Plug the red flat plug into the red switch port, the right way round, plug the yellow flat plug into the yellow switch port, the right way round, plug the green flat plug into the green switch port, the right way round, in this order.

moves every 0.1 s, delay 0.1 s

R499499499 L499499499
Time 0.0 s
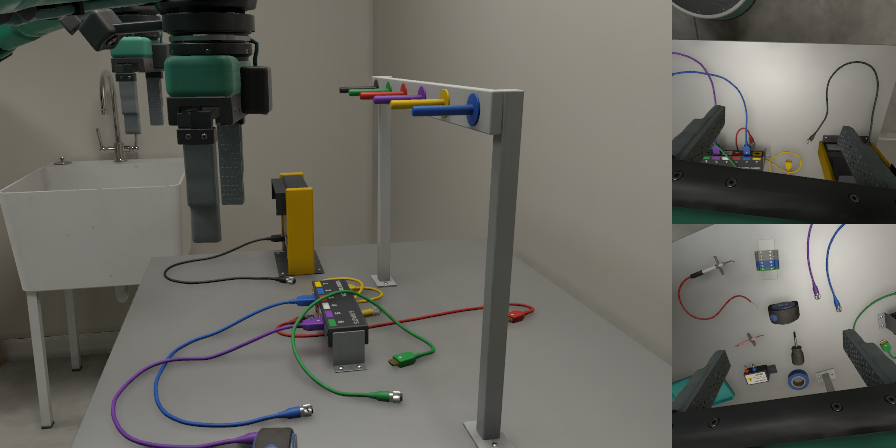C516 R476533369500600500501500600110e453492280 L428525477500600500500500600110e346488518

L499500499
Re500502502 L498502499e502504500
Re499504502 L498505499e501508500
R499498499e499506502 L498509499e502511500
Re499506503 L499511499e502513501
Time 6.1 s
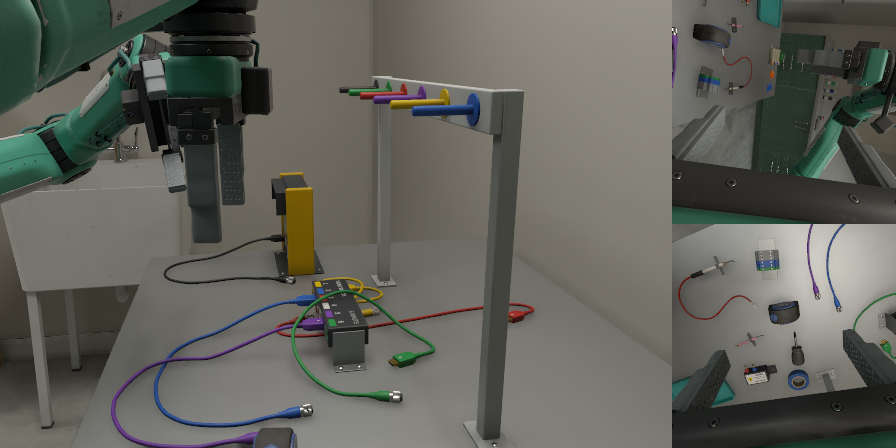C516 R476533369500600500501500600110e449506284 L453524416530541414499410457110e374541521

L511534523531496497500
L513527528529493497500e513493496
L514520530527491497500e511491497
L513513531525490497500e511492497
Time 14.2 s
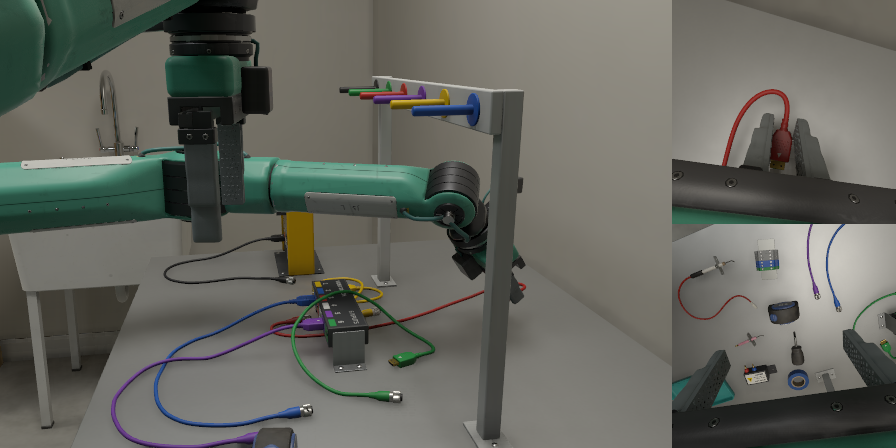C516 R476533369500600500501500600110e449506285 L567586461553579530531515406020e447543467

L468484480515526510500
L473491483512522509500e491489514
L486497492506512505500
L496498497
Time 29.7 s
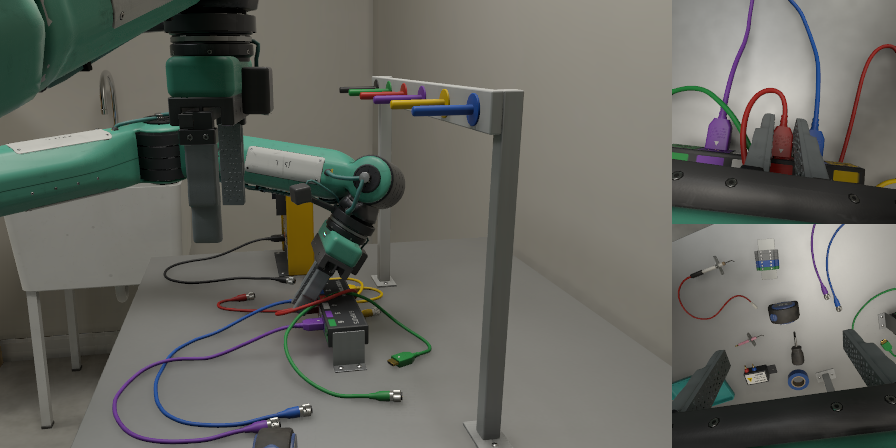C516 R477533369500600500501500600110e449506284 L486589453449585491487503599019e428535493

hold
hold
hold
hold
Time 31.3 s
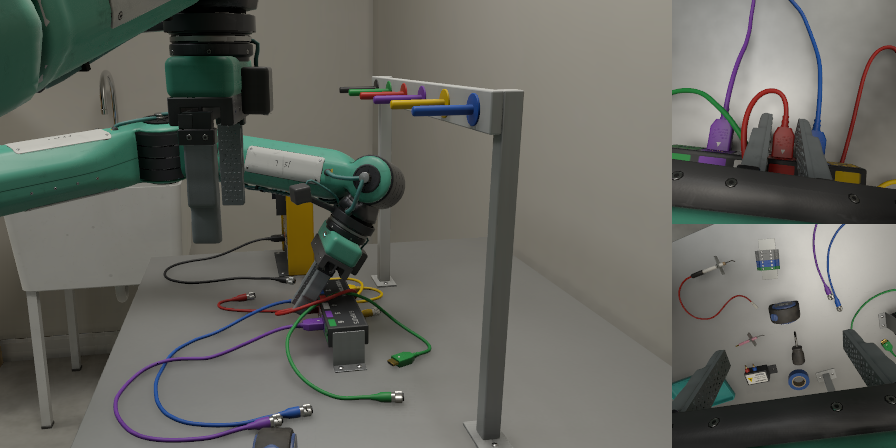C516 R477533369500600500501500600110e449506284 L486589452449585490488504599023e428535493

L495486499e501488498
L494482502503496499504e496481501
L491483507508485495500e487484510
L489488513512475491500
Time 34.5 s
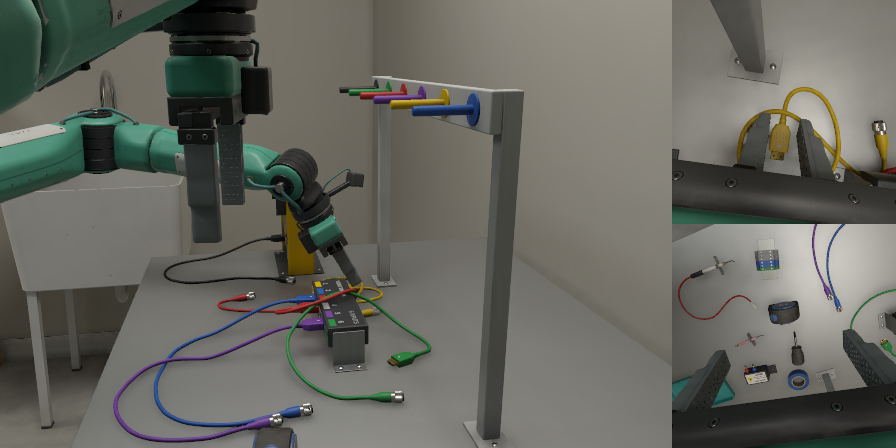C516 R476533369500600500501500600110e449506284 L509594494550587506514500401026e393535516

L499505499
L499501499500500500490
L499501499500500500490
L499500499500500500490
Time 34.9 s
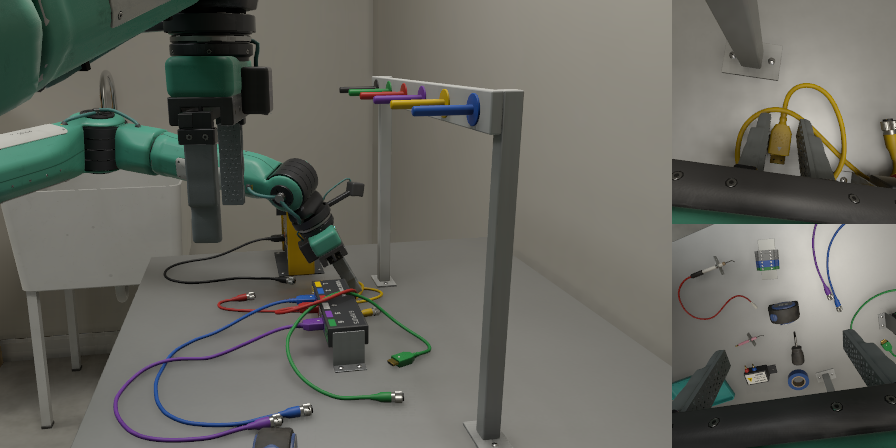C516 R476533369500600500501500600110e449506284 L509597494550587507513500401019e393535516

L499500499500500500490
L499500499500500500490
hold
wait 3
L501490505501493499500
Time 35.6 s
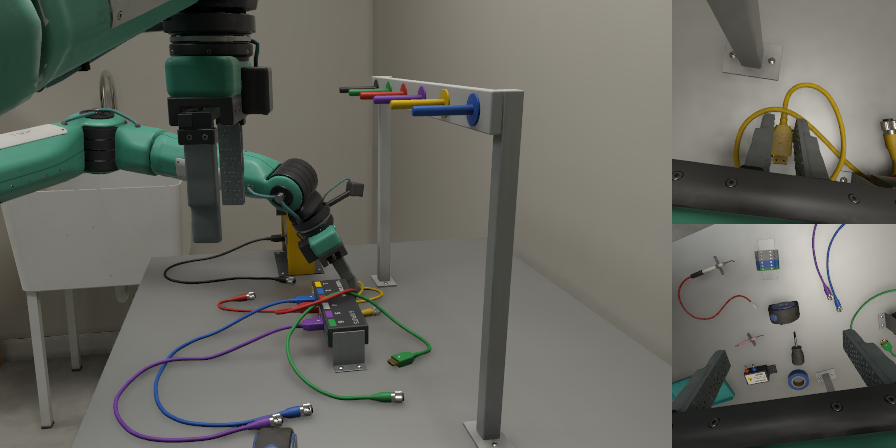C516 R476533369500600500501500600110e449506284 L509597494550586506513500401019e393535516

L502479509501488497500
L499466506501491496500
L494457501500498497500
L487454497501506498500
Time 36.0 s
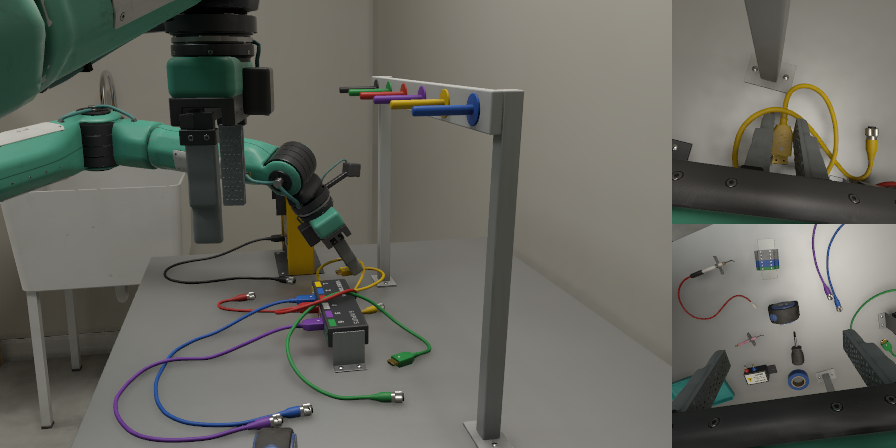C516 R477533369500600500501500600110e449506284 L509587497552584513525500403019e392534516

L480456494503513500500
L476463491505520504500
L474470488508526507500e487494503
L477479486509530509500
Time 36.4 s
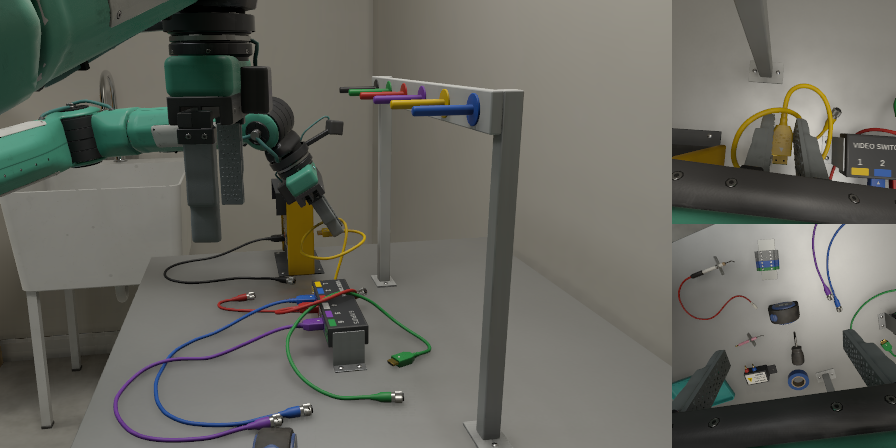C516 R476533369500600500501500600110e449506284 L500569495552585506501507400019e384533519

L481487485508531510500
L484494485507531509500
L485497485507531509500
L485498485507532508500
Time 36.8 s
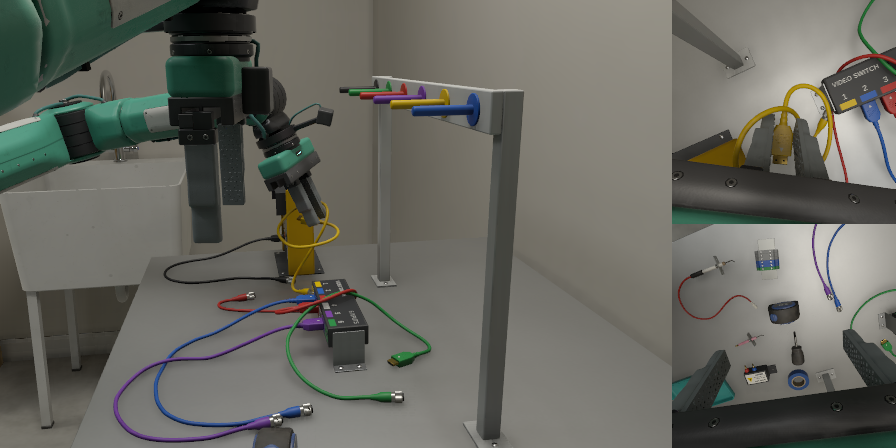C516 R477533369500600500501500600110e449506284 L492565489541591496454517413019e382531519

L486499484506532507500
L486501484506533507500
L487501484505533507500e508494497
L488501485504533506500e510493496
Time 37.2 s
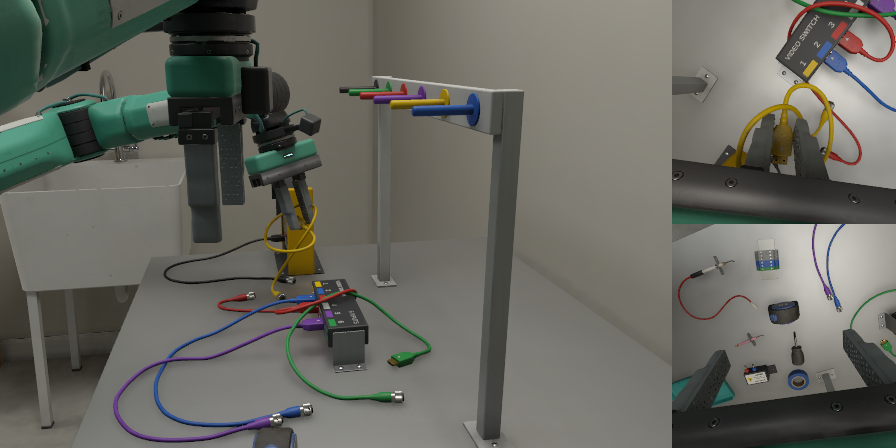C516 R476533369500600500501500600110e449506284 L487565482527595489417518448019e384530518

L487502485504533505500e508496497
L488503485504533504500
L489504486504533504500
L490505487504533504500
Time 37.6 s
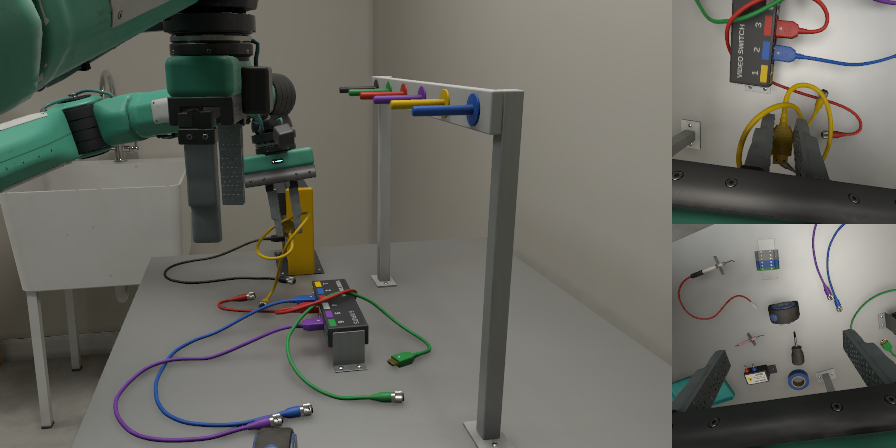C516 R476533369500600500501500600110e449506284 L482567476514598485401514497019e387528517

L492506487503533504500
L493506488502534504500e514495494
L495507490502534504500
L497507491502534504500
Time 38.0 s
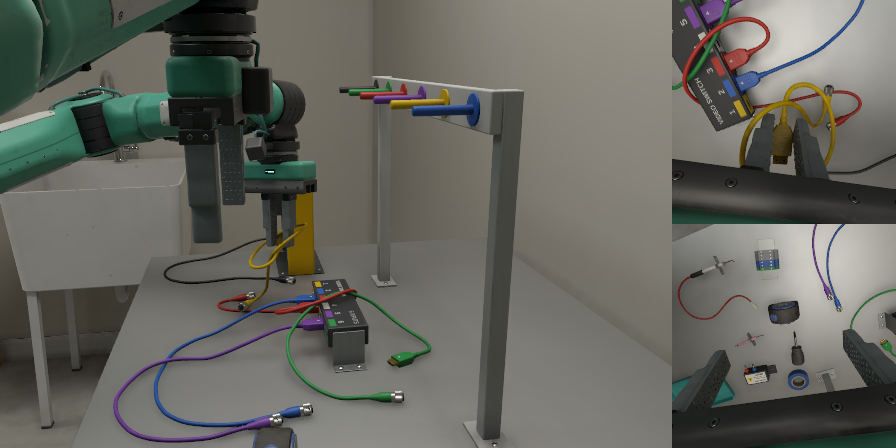C516 R477533369500600500501500600110e449506284 L479570471501599486412507547019e392527515

L499508491501533505500
L501509492500533505500
L502510494500532506500
L503508495500529505500e520496489
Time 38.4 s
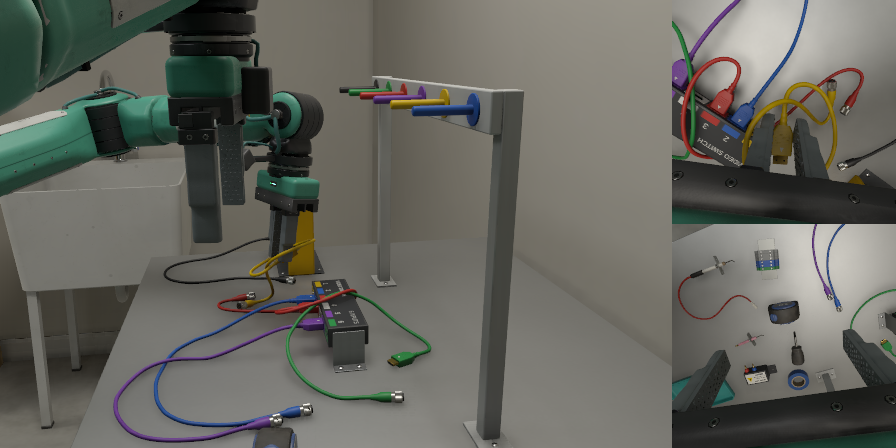C516 R477533369500600500501500600110e449506284 L479575468488599491447501585019e400527512

L503506495499525504500
L502505496499520504500
L501504497499515503500
L500501498499509502500
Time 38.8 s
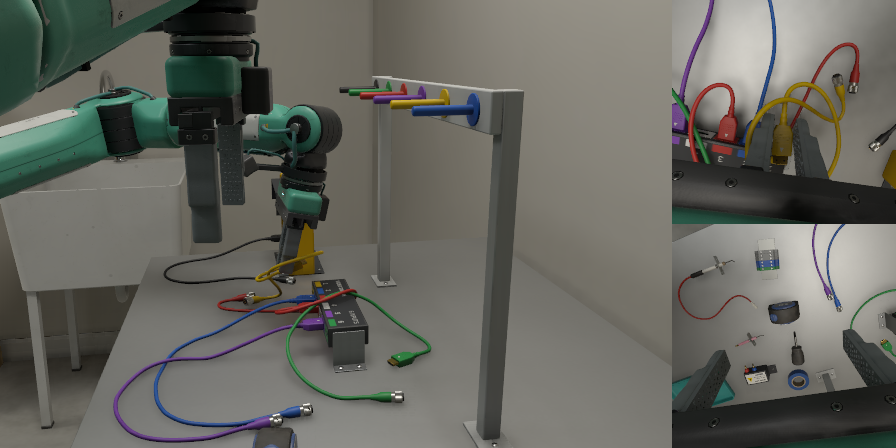C516 R476533369500600500501500600110e449506284 L480579466479598496480500598019e407526508

L499499499
hold
hold
L498502500499501503500
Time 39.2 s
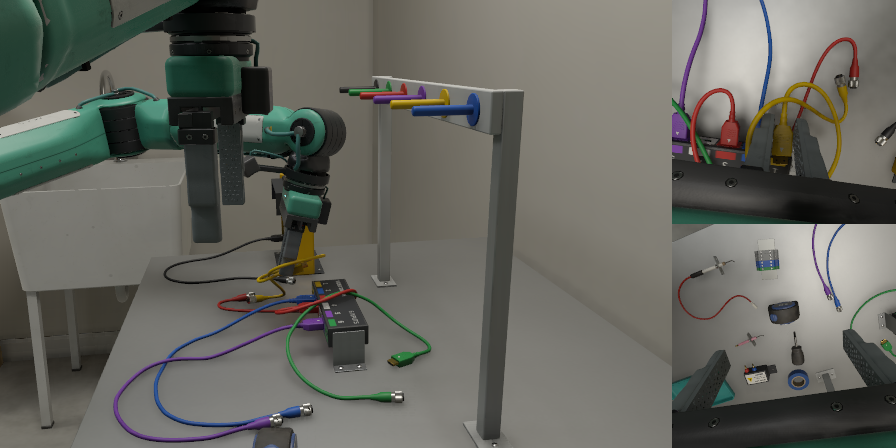C516 R476533369500600500501500600110e449506284 L481579466478597497485500599019e408526507

L497507500498503507500
L497511500498503511500
L497512499498503512500
L498512499498503511500
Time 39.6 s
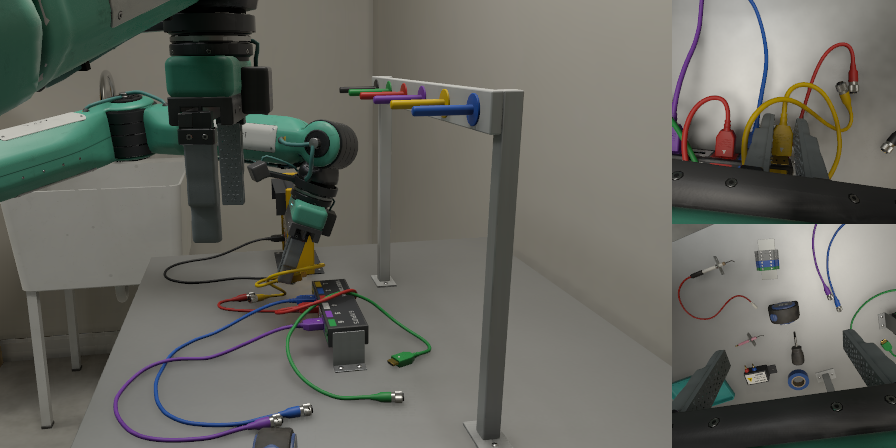C516 R477533369500600500501500600110e449506284 L480583466466594495489501599019e411528505

L499511500499502509500
L501508500499501507500
L503505499499501505500
L503502500
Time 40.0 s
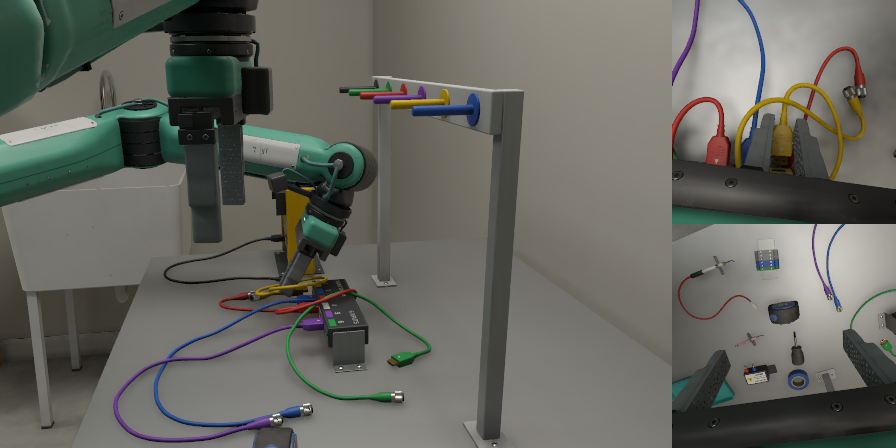C516 R476533369500600500501500600110e449506284 L480588467453588494491502600019e418530501

L503500500
hold
hold
hold
hold
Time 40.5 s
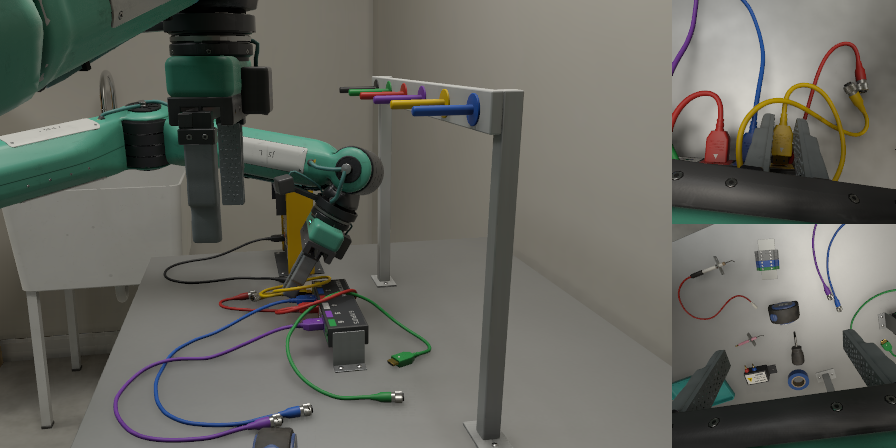C516 R476533369500600500501500600110e449506284 L482589467453588494492502600019e420531500

L499499499
L500499499
L501499499
L502499499
L502498499
L503498500
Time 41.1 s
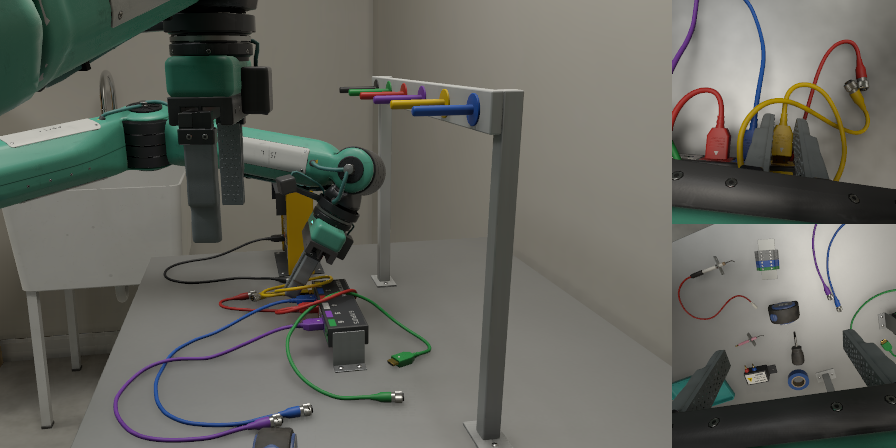C516 R476533369500600500501500600110e449506284 L483589467452588494491502600019e420531499

L504499500
L505499500
L506499501e507497494
L508499501
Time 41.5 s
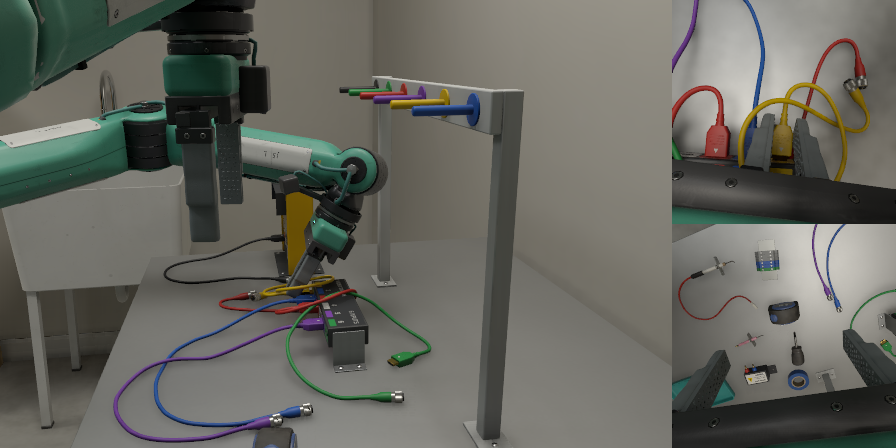C516 R476533369500600500501500600110e449506285 L483589467451587494492503600019e421531498

L509499501
L510499501501499498500
L512499501
hold
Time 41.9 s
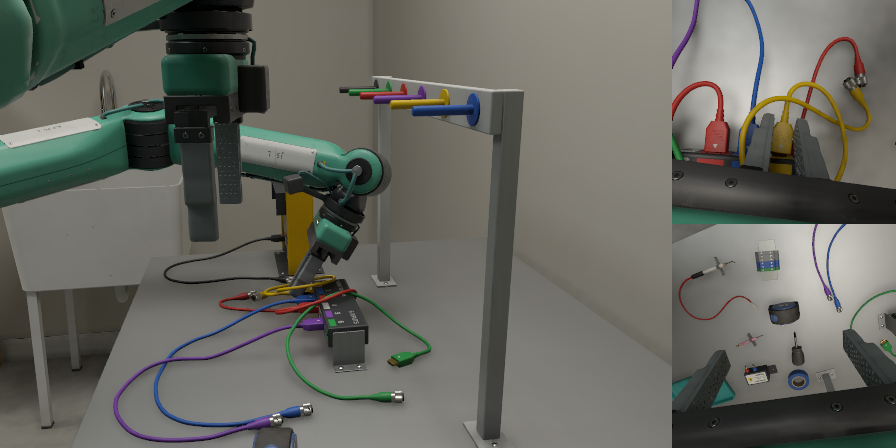C516 R476533369500600500501500600110e449506285 L484589467450586494491502600020e423530497

hold
L503498500
L500498499
L497498498
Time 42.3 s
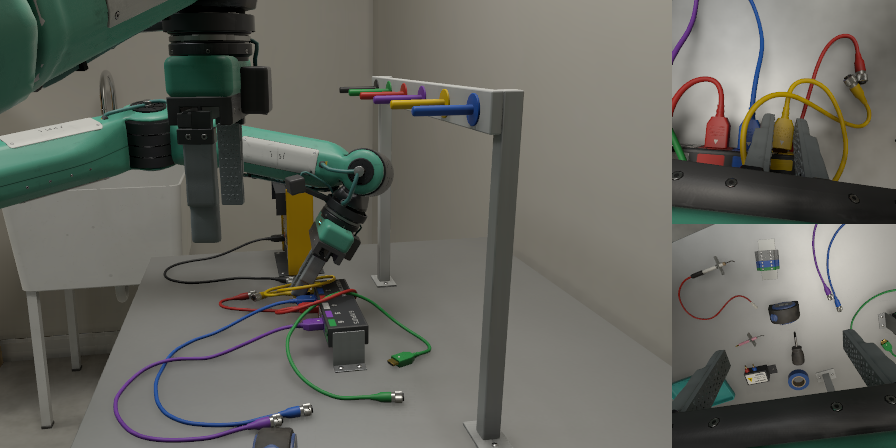C516 R477533369500600500501500600110e449506285 L485589467451587494491502600019e423530497

L496498498
hold
L497497498
R498498498
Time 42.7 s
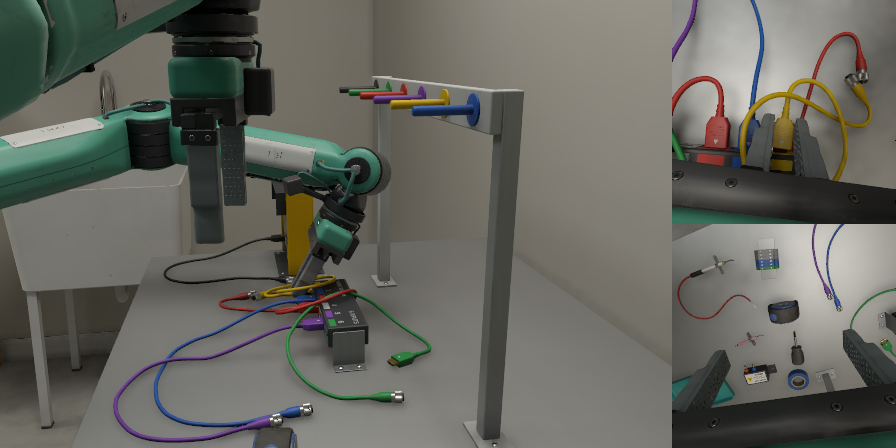C516 R477533369500600500501500600110e449506284 L485589467453588494491502600019e422530498

R498499499
R498499499
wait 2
L498497498499499500500
L499498498499497499500
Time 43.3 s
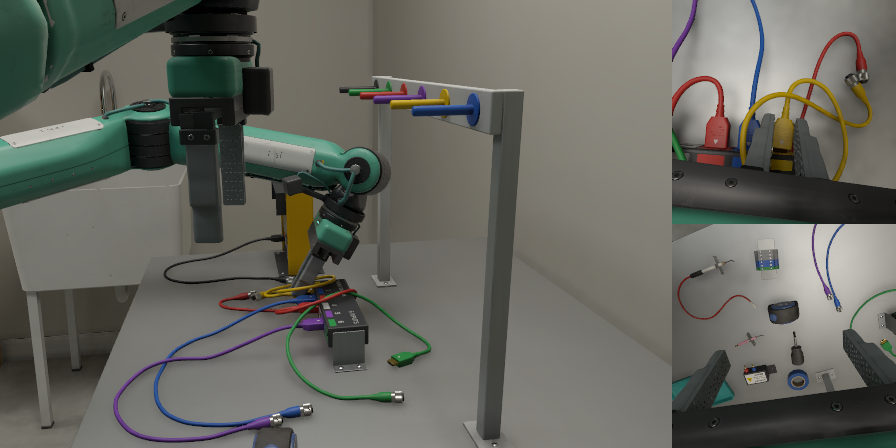C516 R477533369500600500501500600110e449506284 L485589467453588494491502600019e422530498

L499498498500497499500
L499497499500497500500
L499497499
hold
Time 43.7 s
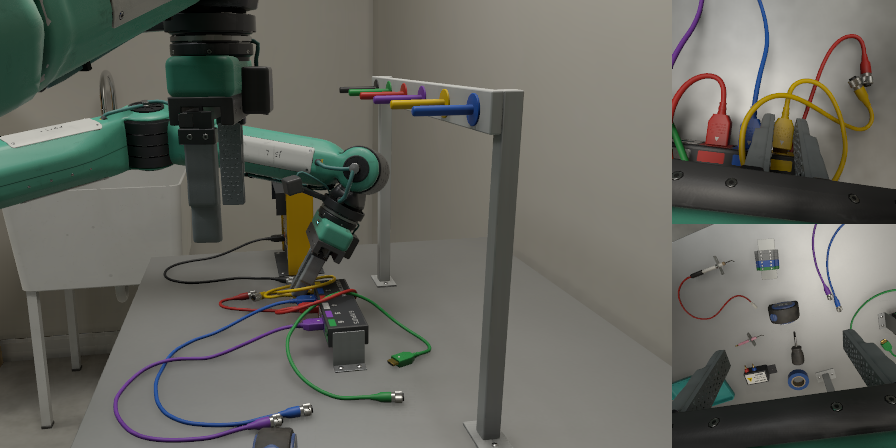C516 R477533369500600500501500600110e449506284 L485589467453588491486503599019e421530498

L500498499
L502498499
L503497500
L505497500
L507497501
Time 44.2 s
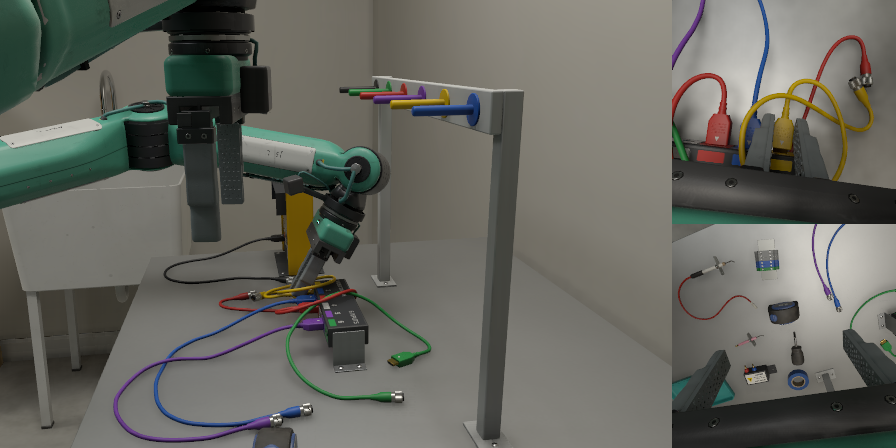C516 R476533369500600500501500600110e449506285 L485589467453588491486503599019e422531498

L509497501
L509497501
L509497501
hold
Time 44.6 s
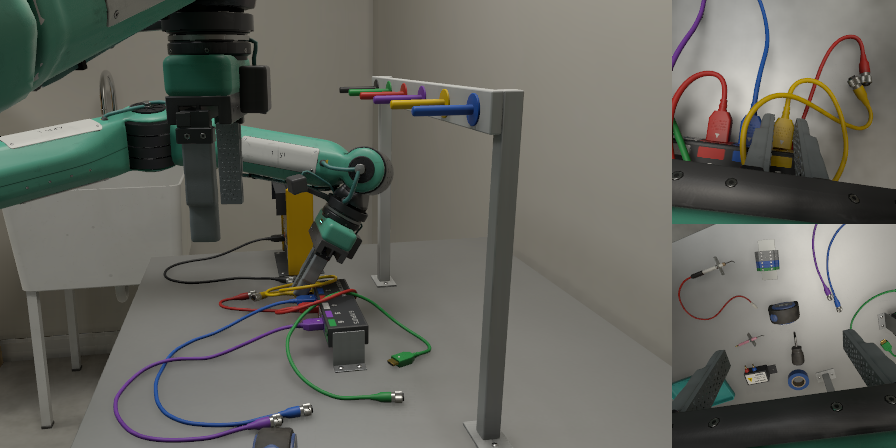C516 R476533369500600500501500600110e449506285 L486589467452587491486503599019e423531497

hold
L506498500
R500500499 L503498500
L500498499
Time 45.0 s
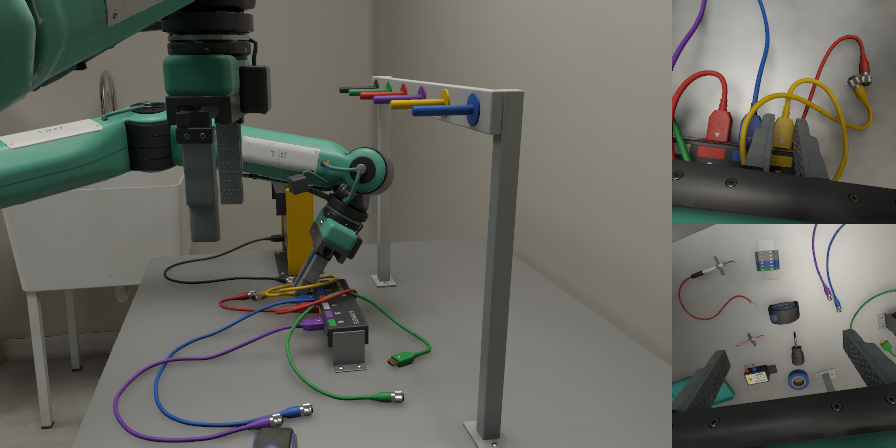C516 R476533369500600500501500600110e449506285 L486589467452587491486503599019e423531497

L498498499
L499498499
L500498499
hold
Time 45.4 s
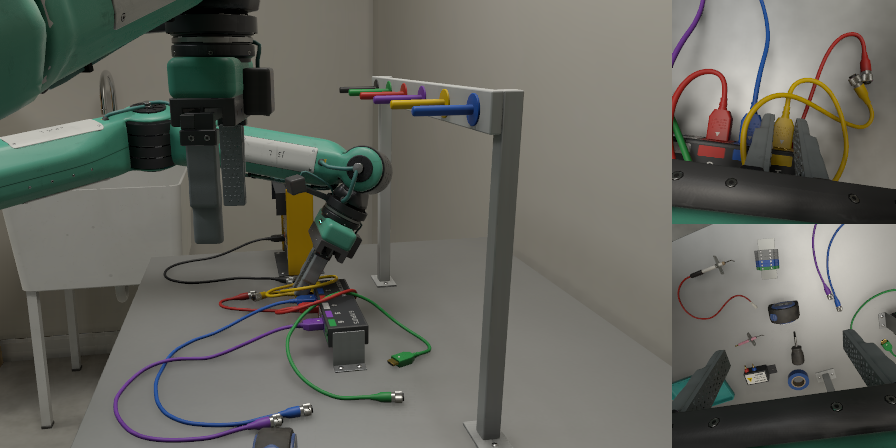C516 R477533369500600500501500600110e449506284 L486589467453588491486503599019e422531498

R500499499
hold
hold
R498499498 L500498499500499497500
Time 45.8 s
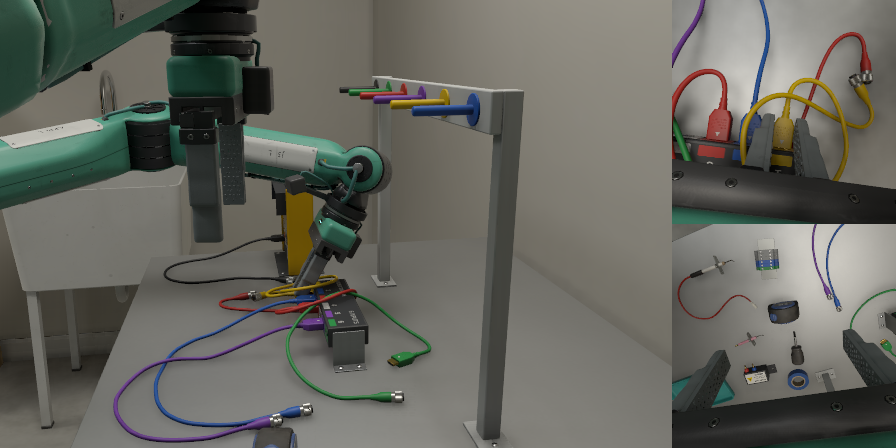C516 R477533369500600500501500600110e449506285 L486589467453588491486503599019e422531498

L500499499500499495500
L501498499500499496500
L503498500
L505498500
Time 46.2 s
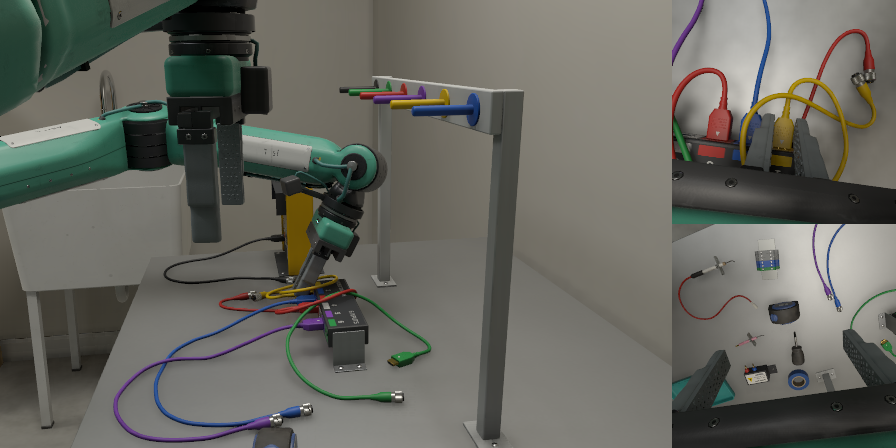C516 R476533369500600500501500600110e449506284 L486589467457590490485504599019e420531499

L507498500
L508498501
L509498501
L510498501
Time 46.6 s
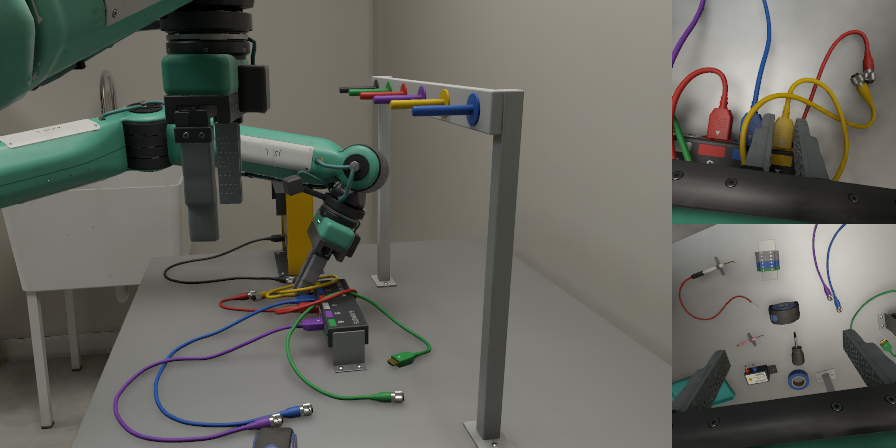C516 R476533369500600500501500600110e449506285 L486589467456589490485504599019e421531498

R501501500 L509498501
L506498501
L502498500
R500499499 L500498500
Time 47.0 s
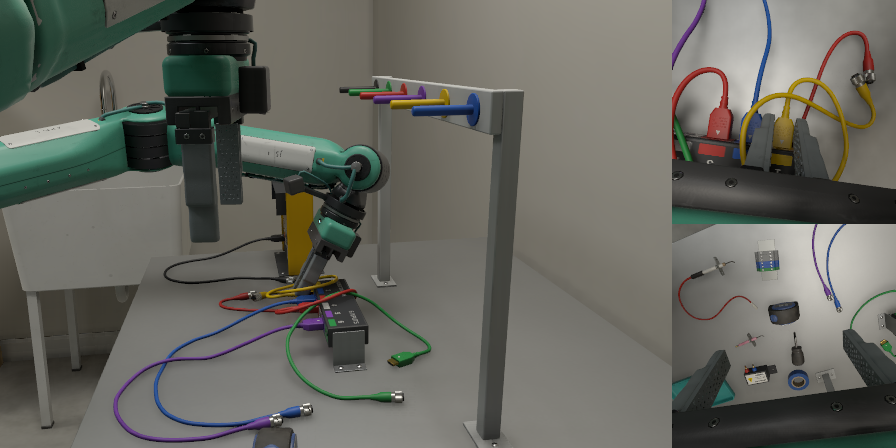C516 R476533369500600500501500600110e449506285 L486589467455589490485504599019e422531498

L498498499500500497500
L498498499
hold
R498499498
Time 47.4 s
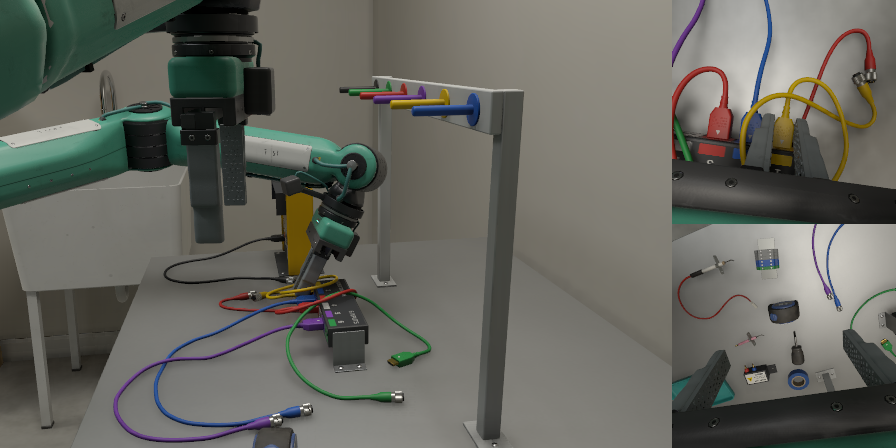C516 R477533369500600500501500600110e449506285 L486589467457590490485504599019e420531500

hold
L498498499500501500510
L498498500500501500504
Le503496497
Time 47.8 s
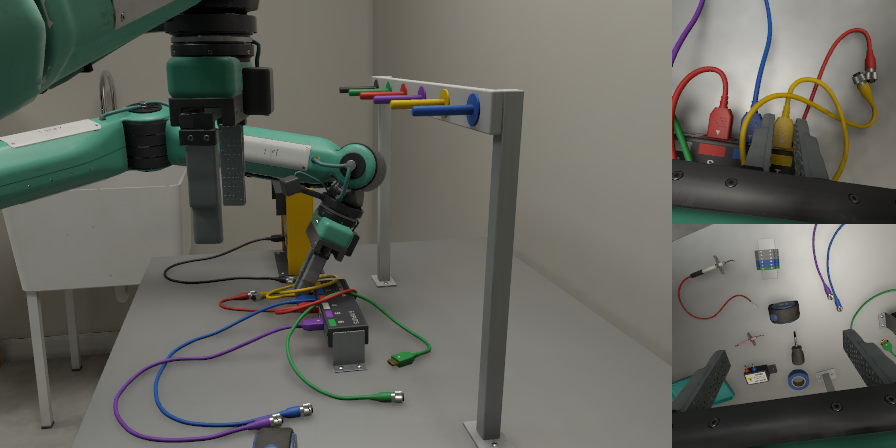C516 R477533369500600500501500600110e449506284 L486589468458590490485504599024e420531500

R499499498 L499498497
L498497499500500500500
L498495499500500498500
L497491499500500495500
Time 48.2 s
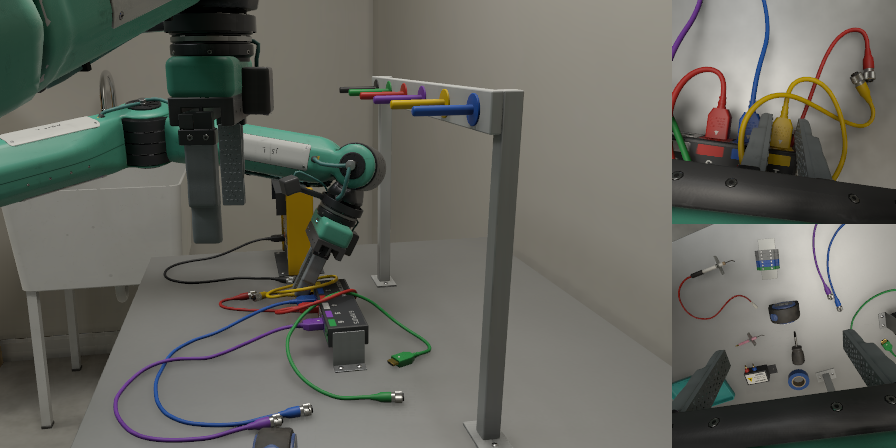C516 R477533369500600500501500600110e449506284 L486589468458590490485504599023e420530500

L496485498501500489500
R497498498 L496478498502500482500
L495472498503501477500
L496473497504498476504
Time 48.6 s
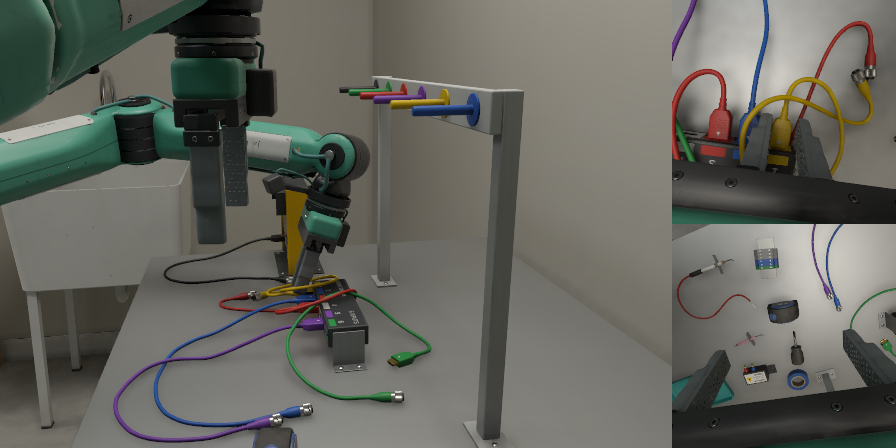C516 R477533369500600500501500600110e449506284 L485586467473596493485504599023e412528505

L503484494504487483500
L511490490503474492500
L515493485502465495500e510492493
L515493482501460494500e511491492
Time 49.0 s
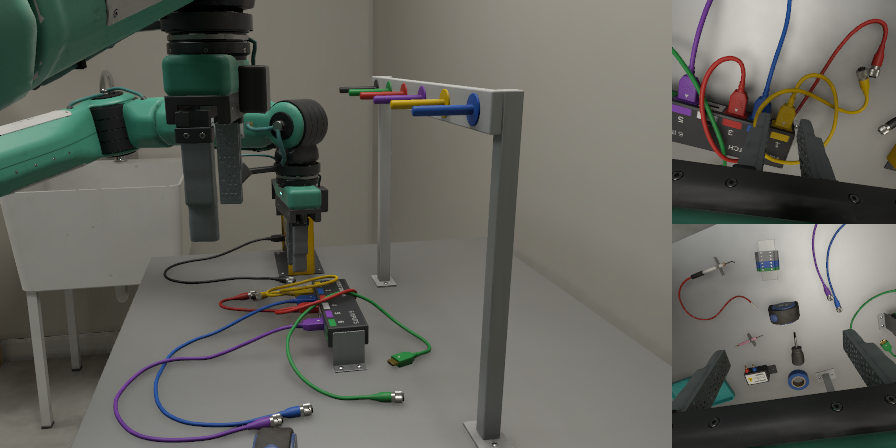C516 R476533369500600500501500600110e449506284 L486577465500600497466503594027e404527510

L514493483500457493500e511493492
L515495484499457493500
L516497483498458493500
L517499483497458493500
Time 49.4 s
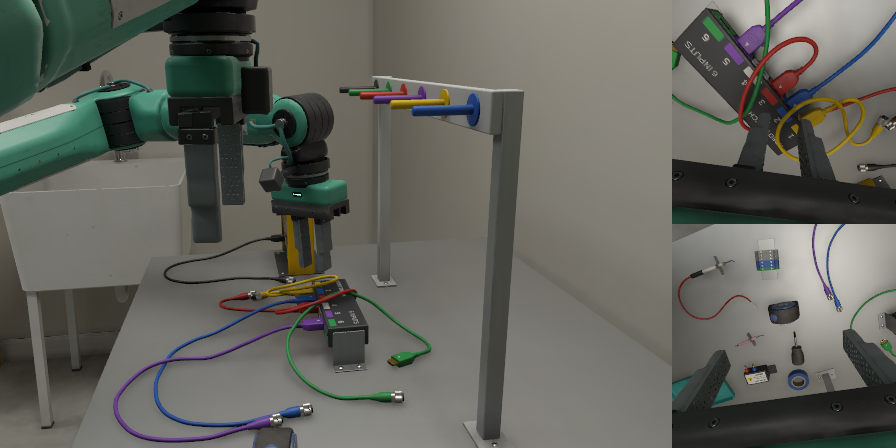C516 R476533369500600500501500600110e449506285 L494575458510600499417509555027e408523506

L517499483496458493500e513495490
L517499483495458492500e514494489
L516499483494458492500e514496489
L517500484494458492500e515498488
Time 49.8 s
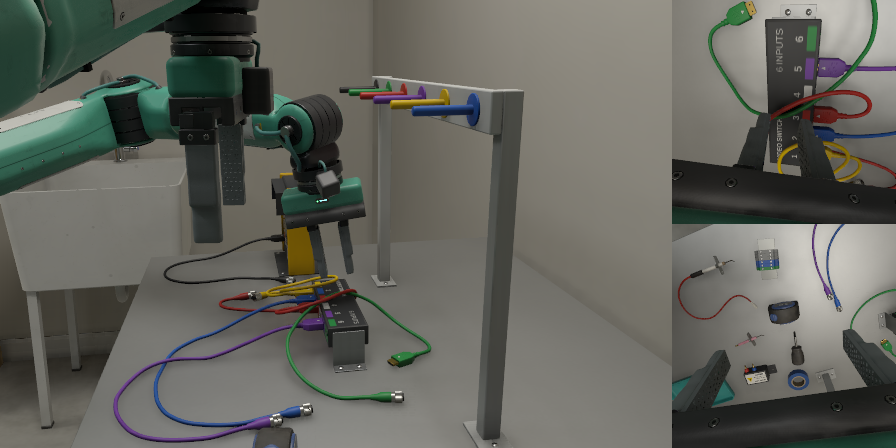C516 R477533369500600500501500600110e449506285 L502575451519598502402519494027e414521502

L517502485493458491500e514497488
L517503485491459491500
L517504484490459492500
L516507485490459493500
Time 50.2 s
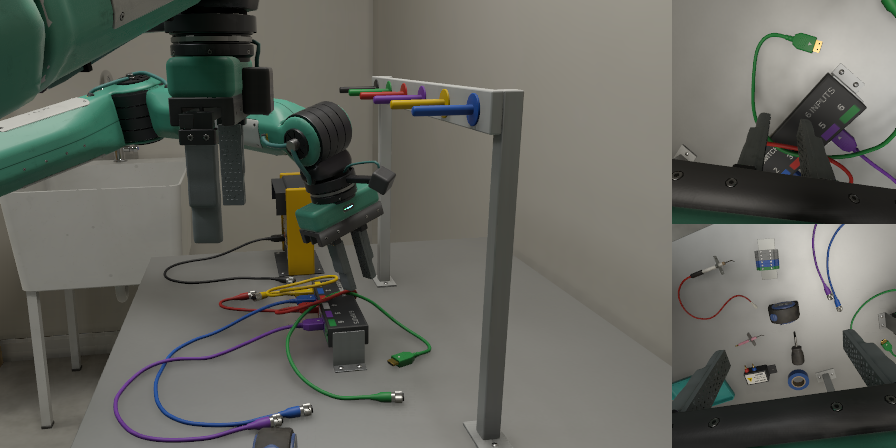C516 R477533369500600500501500600110e449506285 L510576444528596505429524434027e420520497

L516509486489459494500
L515512486489459496500e519502482
L515514487489459500500
L514516487489461504500
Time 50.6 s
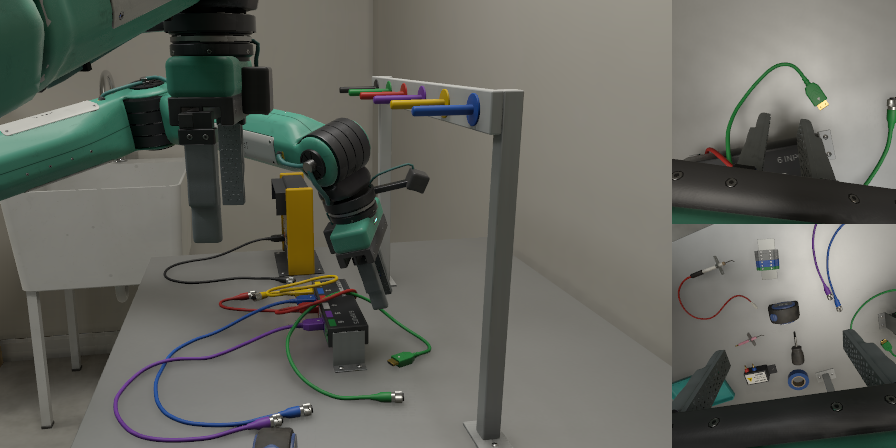C516 R477533369500600500501500600110e449506285 L517581438531595507484512402027e427521491

L513519490491465507500
L511519492494470508500
L509516493496476508500
L507512494497482506500
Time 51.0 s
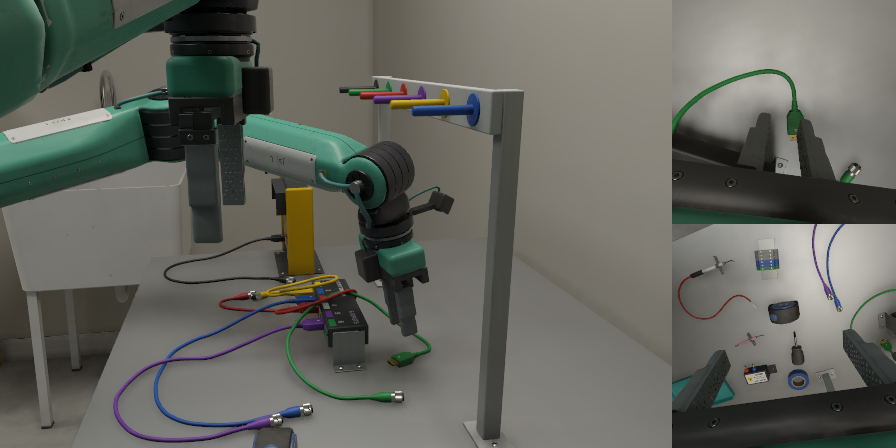C516 R477533369500600500501500600110e449506285 L524589433517598507537500407027e437525481

L503506496498490503500
hold
hold
L498505498501500500500
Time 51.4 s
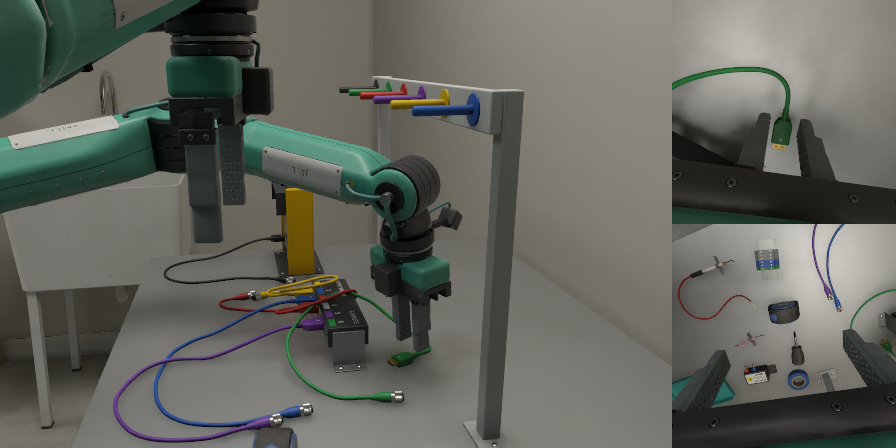C516 R477533369500600500501500600110e449506285 L526593432509599505553500415027e440527476

L498511497
L498512497
L498509498
L498505499
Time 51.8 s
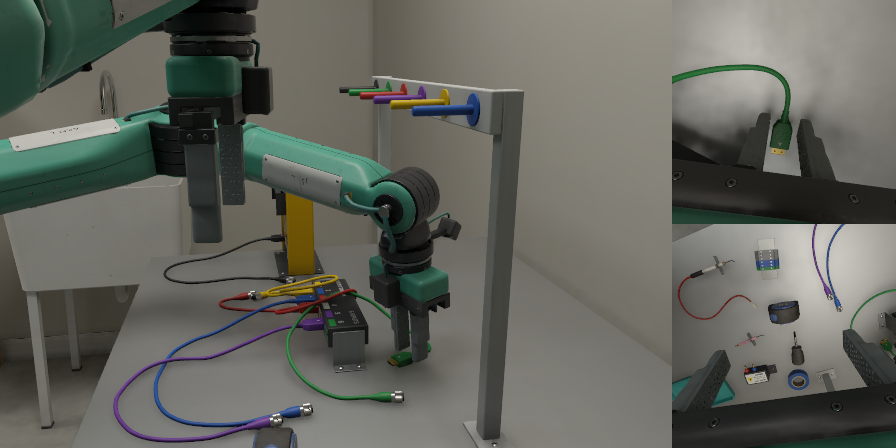C516 R477533369500600500501500600110e449506285 L526597431509599506553500415027e441529475

L499501499500500500473
L499500499
hold
hold
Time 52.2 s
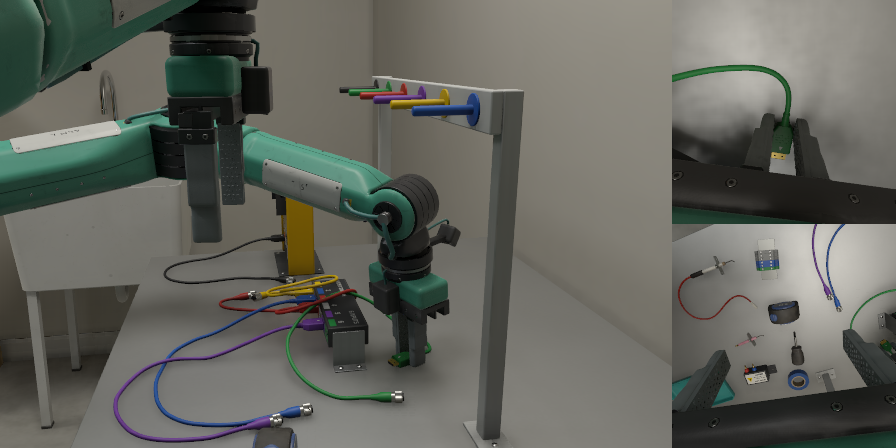C516 R476533369500600500501500600110e449506285 L526599431509599506553500415019e441530475

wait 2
L499488500500502496500
L499475502501506492500
L497464505503514487500e484481518
L494461505506522484500
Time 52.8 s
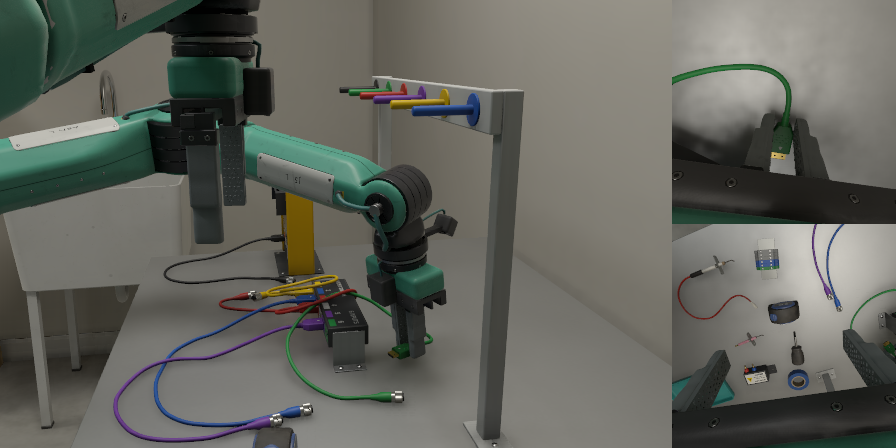C516 R477533369500600500501500600110e449506285 L526594432515599506549498413019e439527478

L492465506508527485500
L491473506511530489500
L490481506513531494500
L489486505514532497500
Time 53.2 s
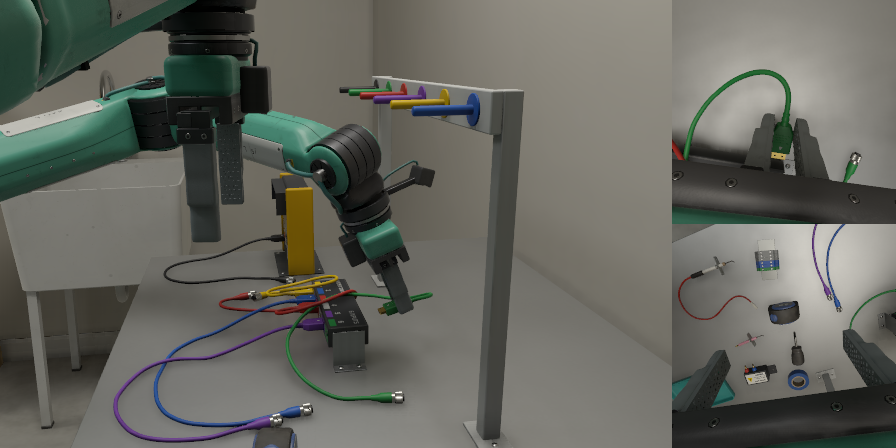C516 R476533369500600500501500600110e449506285 L522579435539592507511503401019e428520489

L487489504515532500500e488495510
L484491504515532502500e489493508
L483493504515532504500
L483496503515532505500
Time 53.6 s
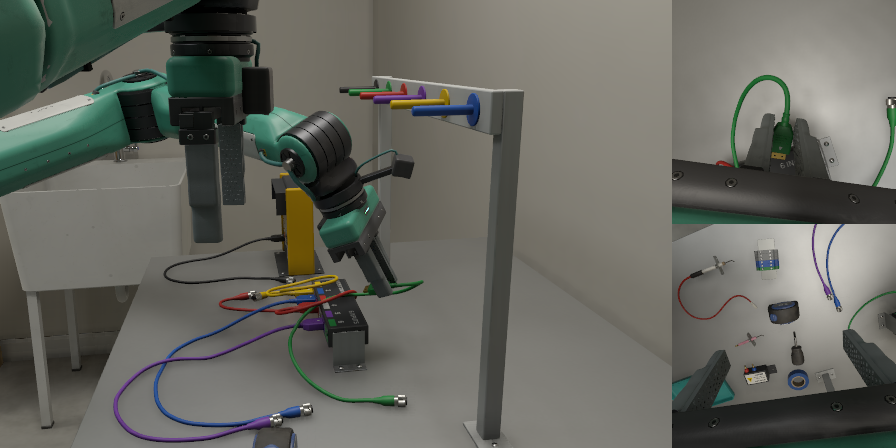C516 R477533369500600500501500600110e449506285 L517574437545589507463525410019e422518494

L482497502515531506500
L481498502514532507500
L480498501513533508500
L479499500512532509500e495497503
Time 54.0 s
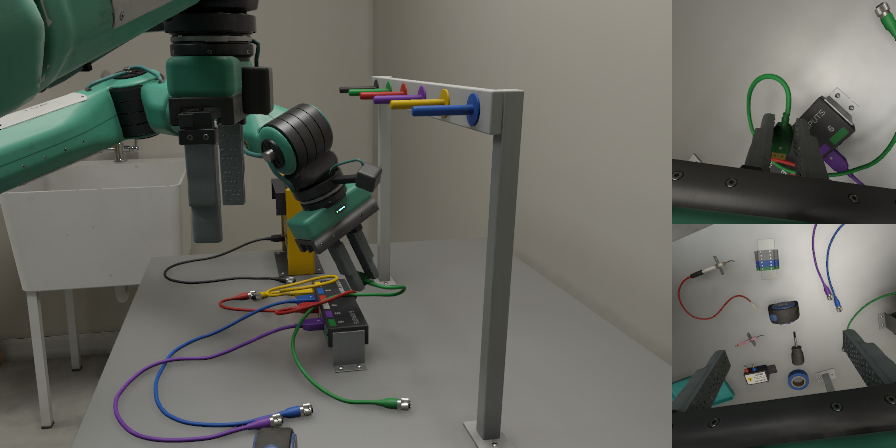C516 R477533369500600500501500600110e449506285 L509573439541591506424538447019e418517498

L478500499512532509500e496496502
L478500498511533509500e496498502
L480501497509533509500e498500501
L481502496508534510500e500500500
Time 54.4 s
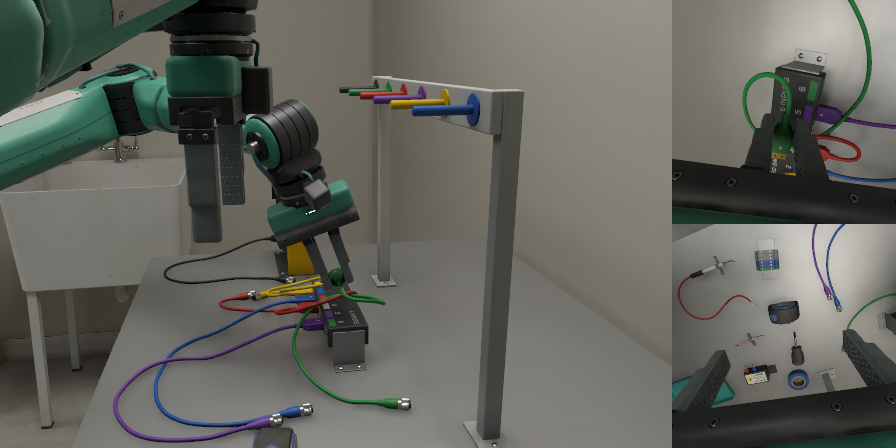C516 R477533369500600500501500600110e449506285 L500574439532595505405532497019e415516500

L483503495508534509500
L484503495507534509500
L486503494506534509500
L488503494505534509500
